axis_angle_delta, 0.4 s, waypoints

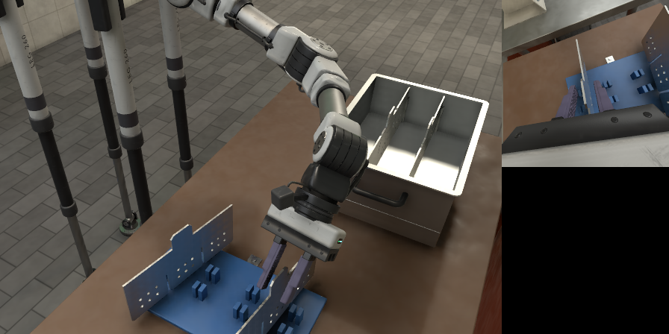R 597 -620 103, -26 -62 -74, -93 38 0, 32. Base. Camera 662 -1046 688, -19 75 -63, 97 25 1

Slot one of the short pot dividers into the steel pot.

position: 0.0 0.0 -0.1; gripper: 0.0
base: 0.0 0.0 0.0
